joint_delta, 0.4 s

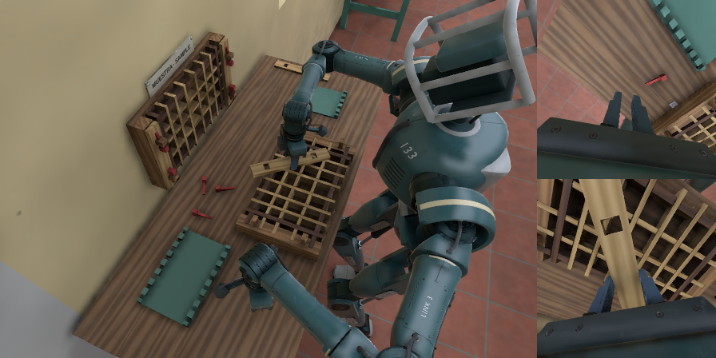R joints 78 37 -83 117 -99 95 55, 380 -110 148, 0 -1 -100, -41 91 -1, 41. L joints 93 70 -96 109 -90 87 -126, 421 340 172, 0 0 -100, 26 -97 0, 18. Torso joints 413. Base. Camera 376 612 1039, 6 -58 -81, -99 -12 1

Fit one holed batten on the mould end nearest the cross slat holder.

R497274500355482518799490 L500501500500500500500500 B500500500
